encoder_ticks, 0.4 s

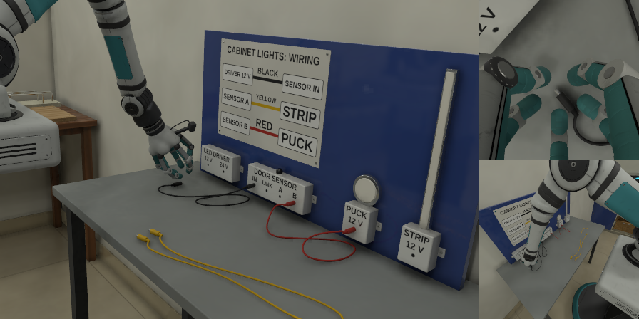R joints -29 49 105 -96 19 -51, 636 229 860, 54 -7 -84, -83 12 -55, 36, tips 0 -26 146, 25 -8 147, 16 21 147, -15 21 147, -25 -8 147. Torso joints 752. Base. Camera -113 -912 1301, 62 73 -29, 77 -64 5
1715,2609,3244,957,2268,1464,36,0,-26,146,25,-8,147,16,21,147,-15,21,147,-25,-8,147,752,0,0,2048

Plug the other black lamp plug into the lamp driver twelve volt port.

1717,2615,3249,877,2250,1504,39,0,-28,146,25,-8,147,17,22,147,-16,22,147,-26,-8,147,752,0,0,2048
